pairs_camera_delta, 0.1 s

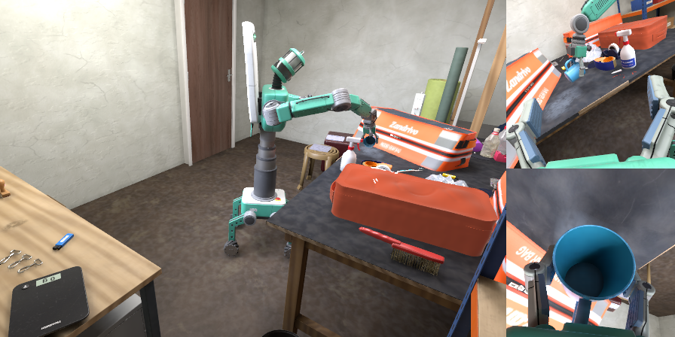R 774 -177 1962, 28 74 62, -89 -4 45, 71. L 496 -434 2184, 46 44 -77, -89 23 -40, 116. Base. Camera 685, 4 -91 -41

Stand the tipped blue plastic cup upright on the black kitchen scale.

R: position x=-12 y=-29 z=-31 rotation rx=-5.3 ry=-7.0 rz=-3.2 grip=-8 | L: position x=+0 y=+0 z=+0 rotation rx=+0.1 ry=+0.0 rz=-0.1
